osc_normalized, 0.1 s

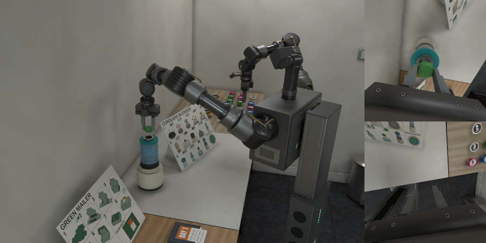R 443 -313 323, 0 0 -100, 44 -90 0, 36. L 599 347 333, -1 1 -100, -92 -40 0, 38. Base. Camera -527 1480 1092, 57 -71 -42, -78 -63 0

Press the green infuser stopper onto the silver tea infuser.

[0.000, 0.000, 0.000, 0.000, 0.000, 0.000, 0.35, 0.001, -0.001, -0.030, 0.000, 0.000, 0.000, 0.99, 0.000, 0.000, 0.000]
